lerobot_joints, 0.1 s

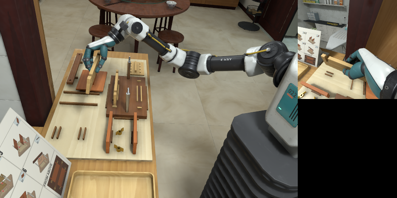R joints 42 46 84 62 -75 23, 602 -446 243, 24 50 -83, 96 -25 13, 8, tips 14 34 124, 20 58 126, 4 57 125, -12 57 121, -28 54 110. Torso joints 393. Base. Camera 693 379 777, -29 -72 -63, -95 30 10
{"j1.pos": 41.7, "j2.pos": 46.2, "j3.pos": 84.0, "j4.pos": 62.1, "j5.pos": -75.4, "j6.pos": 22.7, "grip.pos": 9, "thumb_x.pos": 14.4, "thumb_y.pos": 34.3, "thumb_z.pos": 124.4, "index_x.pos": 20.4, "index_y.pos": 57.7, "index_z.pos": 125.6, "middle_x.pos": 3.8, "middle_y.pos": 57.5, "middle_z.pos": 125.0, "ring_x.pos": -12.5, "ring_y.pos": 57.1, "ring_z.pos": 121.4, "little_x.pos": -28.0, "little_y.pos": 54.1, "little_z.pos": 109.5, "t1.pos": 392.7, "forward.pos": 0.0, "left.pos": 0.0, "turn_left.pos": 0.0}

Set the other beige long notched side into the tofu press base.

{"j1.pos": 42.7, "j2.pos": 45.4, "j3.pos": 82.2, "j4.pos": 61.5, "j5.pos": -75.5, "j6.pos": 21.7, "grip.pos": 0, "thumb_x.pos": 13.2, "thumb_y.pos": 41.4, "thumb_z.pos": 122.3, "index_x.pos": 20.2, "index_y.pos": 52.6, "index_z.pos": 123.9, "middle_x.pos": 4.0, "middle_y.pos": 56.7, "middle_z.pos": 124.7, "ring_x.pos": -12.5, "ring_y.pos": 57.1, "ring_z.pos": 121.3, "little_x.pos": -27.7, "little_y.pos": 54.4, "little_z.pos": 109.3, "t1.pos": 392.8, "forward.pos": -48.3, "left.pos": 21.9, "turn_left.pos": 0.0}
